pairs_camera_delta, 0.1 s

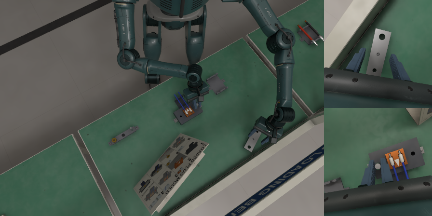R 174 -14 1107, 17 64 74, -90 41 -14, 14. L 455 144 1073, -19 56 81, -84 -51 16, 57. Base. Camera 1117, 1 -29 -96

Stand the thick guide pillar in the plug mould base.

R: position x=-1 y=+3 z=+9 rotation rx=+0.2 ry=-0.2 rz=+0.1 grip=-14 | L: position x=+0 y=+0 z=+0 | base forward=+0 left=+0 turn_left=+0.0
